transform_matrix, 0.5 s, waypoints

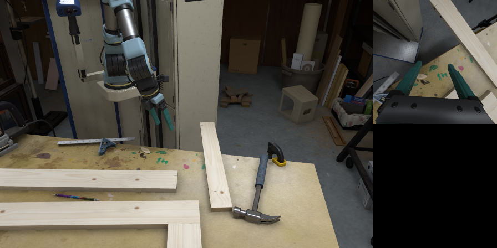R 561 -134 112, 5 30 -95, 98 16 10, 70. Camera 1402 -609 672, -71 49 -50, 57 82 0
matrix: -0.182 0.982 0.049 0.561 0.941 0.160 0.298 -0.134 0.285 0.101 -0.953 0.112; gripper: 0.070

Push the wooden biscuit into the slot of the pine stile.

matrix: -0.154 0.988 0.008 0.532 0.988 0.154 0.007 -0.207 0.006 0.009 -1.000 0.054
